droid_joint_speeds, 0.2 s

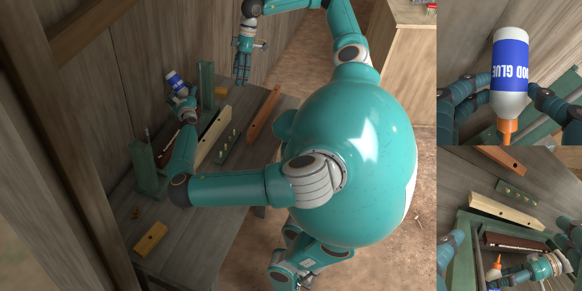R joints 78 88 -57 116 -65 73 106, 407 -229 249, 1 40 -92, -51 79 34, 110, tips 0 -64 146, 12 63 147, -12 63 147. L joints 75 31 -75 85 147 17 48, 596 -140 187, 60 -79 -12, -63 -56 55, 38, tips 0 28 145, 12 -27 146, -12 -27 147. Torso joints 469. Base. Camera -11 824 1162, 28 -60 -75, -91 -42 0

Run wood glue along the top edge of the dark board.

[0.00, 0.00, 0.00, 0.00, 0.00, 0.00, -0.01, 0.13, 0.000, 0.000, 0.000, 0.000, 0.000, 0.000, 0.000, 0.000, 0.000, 0.13, 0.22, -0.23, 0.26, -0.01, 0.16, -0.20, 0.82, 0.000, 0.000, 0.000, 0.000, 0.000, 0.000, 0.000, 0.000, 0.000, 0.000, 0.000, 0.000, 0.00]
